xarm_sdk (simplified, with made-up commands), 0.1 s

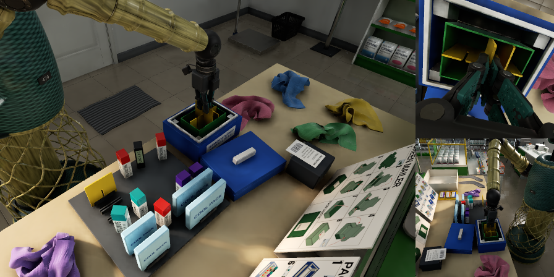R 770 92 150, 1 1 -100, 45 89 1, 2. Base. Camera 968 -676 756, -16 70 -69, 96 28 6
arm.set_servo_cartesian([770.4, 91.8, 150.4, 179.2, 0.5, 153.1])
arm.set_gripper_position(18)
base.move(0.0, 0.0, 0.0)

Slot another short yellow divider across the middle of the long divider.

arm.set_servo_cartesian([770.7, 91.7, 128.0, 179.2, 0.5, 153.1])
arm.set_gripper_position(0)
